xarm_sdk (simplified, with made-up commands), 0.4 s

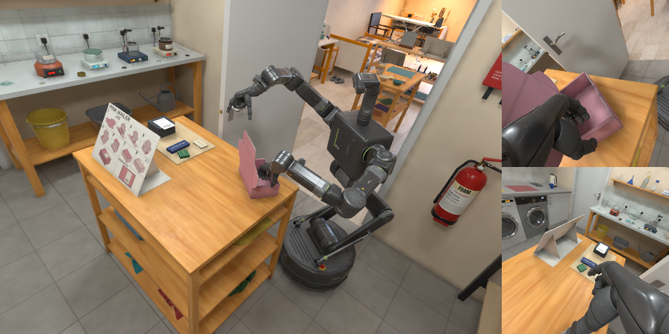R 635 -117 1203, 23 28 -93, 68 -73 -5, 72, tips 15 -13 123, 15 106 123, 6 44 74, -10 40 66, -22 39 59. L 515 87 951, 0 0 -100, 0 100 0, 36, tips 15 -21 125, 21 -72 126, 4 -72 125, -12 -73 121, -27 -75 109. Base. Camera 1000 1013 1807, -30 -74 -60, -95 30 11
right.set_servo_cartesian([634.8, -117.2, 1202.7, -176.8, -20.9, 41.5])
right.set_gripper_position(639)
right.move_thumb(14.8, -12.5, 122.7)
right.move_index(15.0, 105.5, 123.5)
right.move_middle(6.4, 43.8, 74.1)
right.move_ring(-9.9, 39.9, 66.4)
right.move_little(-21.6, 39.4, 59.3)
left.set_servo_cartesian([515.0, 87.1, 951.3, 179.9, 0.1, 179.9])
left.set_gripper_position(320)
left.move_thumb(15.5, -21.3, 124.7)
left.move_index(21.4, -72.5, 125.7)
left.move_middle(4.2, -72.4, 125.1)
left.move_ring(-12.4, -73.0, 121.2)
left.move_little(-27.5, -75.0, 109.2)
base.move(0.0, 0.0, 0.0)

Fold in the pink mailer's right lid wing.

right.set_servo_cartesian([608.0, -129.2, 1208.5, -172.7, -12.6, 37.8])
right.move_thumb(15.2, -12.5, 123.1)
right.move_index(15.3, 105.8, 123.6)
right.move_middle(6.4, 43.8, 74.0)
right.move_ring(-10.4, 39.7, 66.4)
right.move_little(-21.4, 39.4, 59.2)
left.set_servo_cartesian([515.2, 86.9, 951.4, 179.8, 0.1, 179.9])
left.set_gripper_position(322)
left.move_thumb(15.6, -21.2, 124.8)
left.move_index(21.4, -72.6, 125.7)
left.move_middle(4.3, -72.7, 125.1)
left.move_ring(-12.3, -73.0, 121.2)
left.move_little(-27.5, -75.1, 109.2)
